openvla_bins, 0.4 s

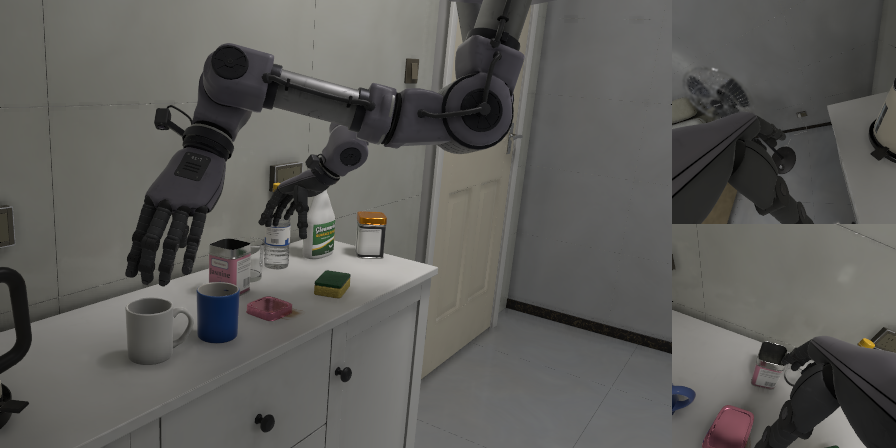R -111 6 1361, -26 96 6, -73 -23 65, 96, tips 15 -12 123, 26 105 124, 5 106 125, -16 106 122, -40 102 103. L -220 38 809, -21 92 32, 19 -29 94, 96, tips 15 12 123, 26 -105 124, 5 -106 125, -16 -106 122, -40 -102 103. Base. Camera 530, 6 -97 -25

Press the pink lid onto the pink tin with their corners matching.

128 128 128 128 128 128 255 128 128 128 128 128 128 128 128 128 128 128 128 128 128 128 128 128 128 128 128 128 255 128 128 128 128 128 128 128 128 128 128 128 128 128 128 128 129 132 152
